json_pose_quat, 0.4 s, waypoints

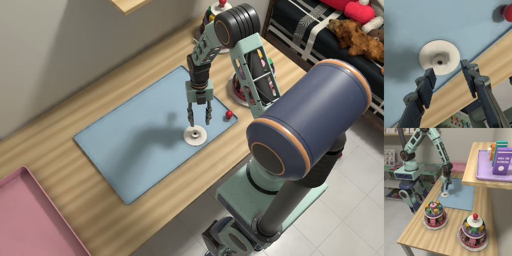R 393 -40 96, -22 13 -97, -54 -84 0, 48. Base. Camera -136 499 1374, 36 -34 -87, -66 -75 2
{"arm": {"position": [0.393, -0.040, 0.096], "rotation": [0.034, -0.952, 0.277, 0.125], "gripper": 0.048}, "base": [0.000, 0.000, 0.000]}

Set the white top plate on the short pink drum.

{"arm": {"position": [0.393, -0.018, 0.063], "rotation": [0.038, -0.954, 0.267, 0.133]}}
